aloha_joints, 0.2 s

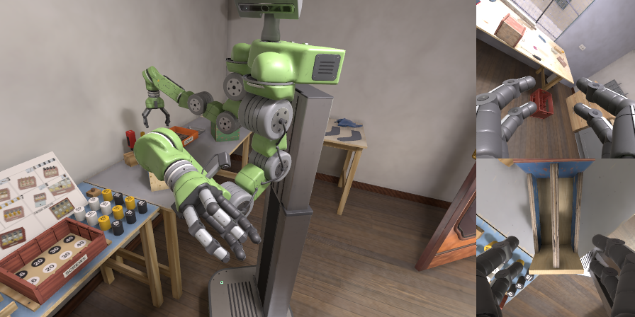R joints 37 14 82 17 120 148 -112, 481 -498 1143, 1 0 -100, -97 -25 -1, 89, tips 19 -52 147, 18 53 147, -18 53 146, -18 -53 147. L joints 31 -16 63 98 49 131 -56, 211 557 1328, -54 80 -26, 49 55 68, 49, tips 18 33 147, 18 -33 147, -18 -33 147, -18 33 146. Torso joints 832. Base. Camera 271 820 1620, -17 -87 -47, -99 16 5
[0.542, -0.273, 1.092, 1.707, 0.856, 2.290, -0.985, 0.39, 0.018, 0.033, 0.147, 0.018, -0.033, 0.147, -0.018, -0.033, 0.147, -0.018, 0.033, 0.146, 0.648, 0.242, 1.437, 0.295, 2.092, 2.589, -1.958, 0.71, 0.019, -0.052, 0.147, 0.018, 0.053, 0.147, -0.018, 0.053, 0.146, -0.018, -0.053, 0.147, 0.832, 0.000, 0.000, 0.000]

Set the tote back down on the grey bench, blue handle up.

[0.542, -0.273, 1.091, 1.707, 0.855, 2.289, -0.984, 0.39, 0.018, 0.033, 0.147, 0.018, -0.033, 0.147, -0.018, -0.033, 0.147, -0.018, 0.033, 0.146, 0.648, 0.271, 1.454, 0.256, 2.072, 2.613, -1.978, 0.71, 0.019, -0.053, 0.146, 0.018, 0.053, 0.147, -0.018, 0.053, 0.146, -0.018, -0.053, 0.146, 0.832, 0.000, 0.000, 0.000]
